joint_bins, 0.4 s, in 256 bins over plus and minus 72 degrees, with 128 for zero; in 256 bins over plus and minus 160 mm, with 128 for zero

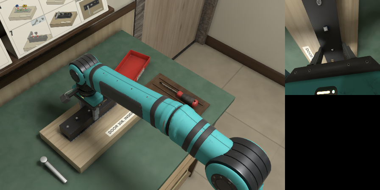R joints -1 16 85 0 78 87, 822 14 84, 0 0 -100, 100 7 0, 58. Base. Camera 250 427 992, 41 -52 -75, -72 -69 8

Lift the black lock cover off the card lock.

128 127 118 128 139 128 111 128 128 128
